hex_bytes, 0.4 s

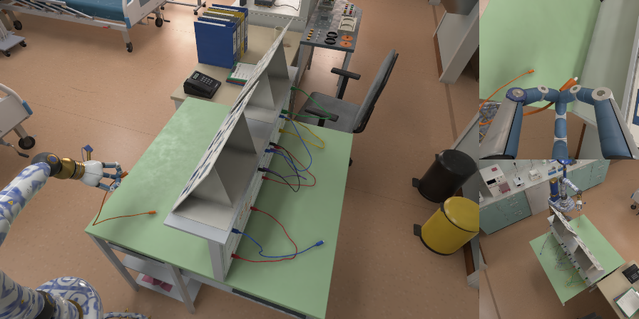R -437 855 660, 51 77 40, 84 -32 -45, 0, tips 0 -7 133, 6 3 130, -6 7 134. Base. Camera 1185, 0 75 66, 100 0 0

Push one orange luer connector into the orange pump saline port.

96876F51493A8F7626FBA800800800800800800800800800800800800
